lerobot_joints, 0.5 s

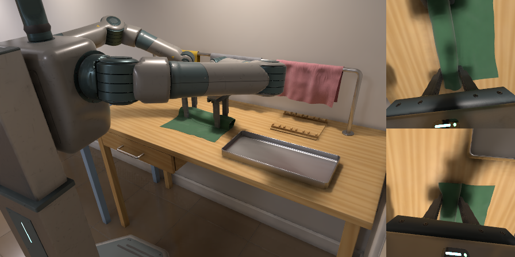R joints 78 46 -90 101 80 -83 -23, 603 -271 820, 0 0 -100, -98 20 0, 49. L joints 97 -5 -123 70 -70 62 -34, 640 -91 821, 0 0 -100, -98 21 0, 49. Torso joints 681. Base. Camera -428 -751 1419, 75 46 -48, 48 -87 -8
{"right_j1.pos": 77.6, "right_j2.pos": 46.2, "right_j3.pos": -89.7, "right_j4.pos": 101.1, "right_j5.pos": 79.6, "right_j6.pos": -83.0, "right_j7.pos": -22.7, "right_grip.pos": 38, "left_j1.pos": 97.1, "left_j2.pos": -4.6, "left_j3.pos": -122.8, "left_j4.pos": 70.3, "left_j5.pos": -70.0, "left_j6.pos": 61.9, "left_j7.pos": -34.3, "left_grip.pos": 38, "t1.pos": 680.9, "forward.pos": 0.0, "left.pos": 0.0, "turn_left.pos": 0.0}

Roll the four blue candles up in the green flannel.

{"right_j1.pos": 78.3, "right_j2.pos": 45.9, "right_j3.pos": -89.2, "right_j4.pos": 99.6, "right_j5.pos": 80.3, "right_j6.pos": -83.7, "right_j7.pos": -24.0, "right_grip.pos": 38, "left_j1.pos": 97.2, "left_j2.pos": -4.9, "left_j3.pos": -122.1, "left_j4.pos": 68.1, "left_j5.pos": -69.4, "left_j6.pos": 63.1, "left_j7.pos": -35.9, "left_grip.pos": 38, "t1.pos": 680.9, "forward.pos": 0.1, "left.pos": 0.0, "turn_left.pos": 0.0}
